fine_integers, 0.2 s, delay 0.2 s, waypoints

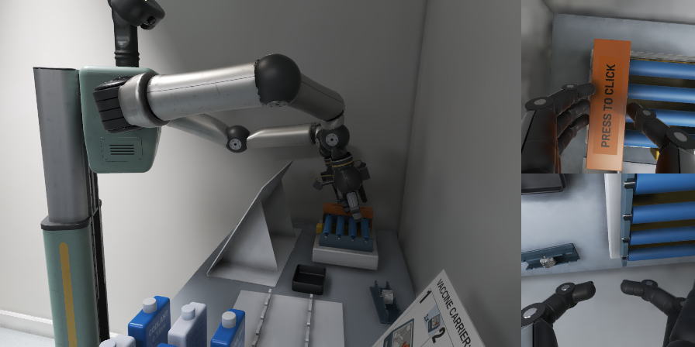R 669 -238 162, 33 -12 -94, 42 91 4, 27, tips 0 -23 129, 23 103 129, 0 21 131, -23 103 129. L 737 -26 125, 32 -13 -94, -43 -90 -2, 44, tips 0 32 144, 23 -24 146, 0 -30 147, -23 -29 147. Base. Camera 195 -1103 499, 21 95 -23, 98 -21 3
66947,-23770,16245,6120,27193,-580,2719,0,-2345,12928,2303,10278,12899,0,2145,13061,-2303,10278,12899,73738,-2556,12495,29568,-6810,5318,4418,0,3195,14409,2303,-2396,14578,0,-2993,14715,-2303,-2946,14726,0,0,0

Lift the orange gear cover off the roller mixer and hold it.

66956,-23695,16244,6118,27199,-584,2705,0,-2331,12931,2303,10296,12934,0,2144,13092,-2303,10297,12934,73836,-2588,11018,29783,-6968,4499,6214,0,4144,14512,2303,-4661,14590,0,-3863,14672,-2303,-3847,14671,-7,88,5
